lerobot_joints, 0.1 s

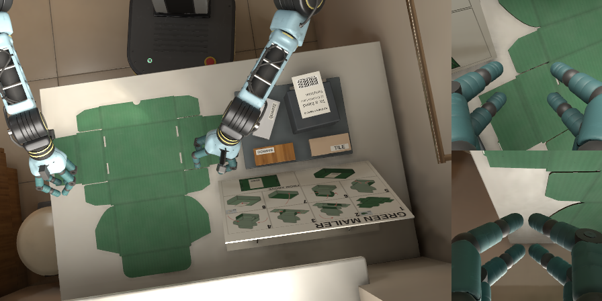R joints 44 27 -49 63 38 -48 -73, 674 -222 895, 58 10 -81, -17 98 0, 4, tips 19 -11 129, 19 10 128, -19 10 128, -19 -9 128. L joints 36 29 -41 78 49 -63 107, 598 158 901, 37 -31 -87, -21 -95 25, 46, tips 19 31 131, 19 -31 131, -19 -31 131, -19 31 131. Torso joints 810. Base. Camera 712 197 2134, -12 0 -99, -3 100 0
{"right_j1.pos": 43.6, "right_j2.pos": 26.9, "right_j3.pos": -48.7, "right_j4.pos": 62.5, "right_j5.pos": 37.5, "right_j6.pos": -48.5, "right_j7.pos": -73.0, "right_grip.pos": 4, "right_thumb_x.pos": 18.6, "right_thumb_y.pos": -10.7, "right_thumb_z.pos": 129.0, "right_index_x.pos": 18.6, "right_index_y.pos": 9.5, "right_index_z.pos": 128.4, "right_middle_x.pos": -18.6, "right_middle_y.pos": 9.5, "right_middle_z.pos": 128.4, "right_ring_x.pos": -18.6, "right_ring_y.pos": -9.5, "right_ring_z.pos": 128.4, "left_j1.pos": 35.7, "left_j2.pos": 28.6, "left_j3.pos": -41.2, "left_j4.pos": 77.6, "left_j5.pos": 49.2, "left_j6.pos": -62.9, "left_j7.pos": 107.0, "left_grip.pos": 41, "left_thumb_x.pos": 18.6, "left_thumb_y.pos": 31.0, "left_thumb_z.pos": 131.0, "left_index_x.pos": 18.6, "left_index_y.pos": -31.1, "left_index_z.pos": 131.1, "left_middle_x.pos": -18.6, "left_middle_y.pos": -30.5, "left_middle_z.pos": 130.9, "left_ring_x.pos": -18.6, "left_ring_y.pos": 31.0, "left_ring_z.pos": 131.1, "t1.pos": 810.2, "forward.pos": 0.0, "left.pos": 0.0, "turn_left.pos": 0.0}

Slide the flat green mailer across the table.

{"right_j1.pos": 44.0, "right_j2.pos": 25.4, "right_j3.pos": -49.0, "right_j4.pos": 59.0, "right_j5.pos": 37.8, "right_j6.pos": -46.6, "right_j7.pos": -74.3, "right_grip.pos": 15, "right_thumb_x.pos": 18.6, "right_thumb_y.pos": -16.3, "right_thumb_z.pos": 131.8, "right_index_x.pos": 18.6, "right_index_y.pos": 16.7, "right_index_z.pos": 131.3, "right_middle_x.pos": -18.6, "right_middle_y.pos": 16.7, "right_middle_z.pos": 131.3, "right_ring_x.pos": -18.6, "right_ring_y.pos": -16.7, "right_ring_z.pos": 131.4, "left_j1.pos": 34.7, "left_j2.pos": 28.4, "left_j3.pos": -41.4, "left_j4.pos": 77.3, "left_j5.pos": 47.9, "left_j6.pos": -60.0, "left_j7.pos": 106.7, "left_grip.pos": 41, "left_thumb_x.pos": 18.6, "left_thumb_y.pos": 31.2, "left_thumb_z.pos": 130.5, "left_index_x.pos": 18.6, "left_index_y.pos": -31.1, "left_index_z.pos": 130.7, "left_middle_x.pos": -18.6, "left_middle_y.pos": -31.1, "left_middle_z.pos": 130.6, "left_ring_x.pos": -18.6, "left_ring_y.pos": 31.0, "left_ring_z.pos": 130.7, "t1.pos": 810.1, "forward.pos": 0.0, "left.pos": 0.1, "turn_left.pos": 0.0}
